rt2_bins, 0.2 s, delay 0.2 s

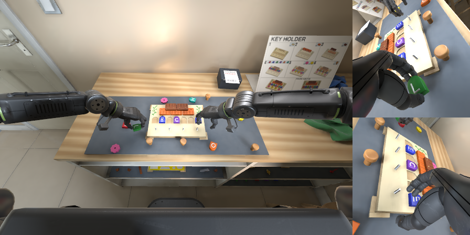R 449 -130 68, 1 0 -100, 49 87 0, 45, tips 13 11 104, 20 68 105, 6 68 105, -9 34 55, -18 33 50. L 442 177 63, -1 3 -100, -31 95 3, 31, tips 12 -18 104, 21 -61 105, 6 -61 105, -8 -34 48, -18 -34 43. Base. Head 0 54. Camera 127 0 565, 59 0 -81, 0 -100 0

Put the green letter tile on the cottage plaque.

0 116 123 128 127 127 194 112 128 128 128 128 128 128 128 128 128 128 128 128 128 128 128 134 112 129 129 128 163 205 128 128 128 128 128 128 128 128 128 128 128 128 128 128 128 128 128 128 128 128
